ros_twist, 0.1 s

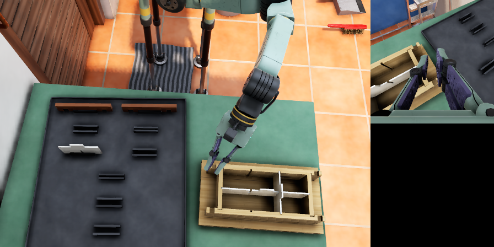R 851 159 185, 63 -36 -69, -50 -87 -1, 15. Base. Camera 1089 78 1048, -38 -1 -93, -7 100 2

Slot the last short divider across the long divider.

twist: {linear: {x: -0.033, y: -0.237, z: -0.006}, angular: {x: -0.02, y: 0.00, z: -0.51}}
gripper: {position: 0.015}
cmd_vel: {linear: {x: 0.000, y: 0.000}, angular: {z: 0.00}}
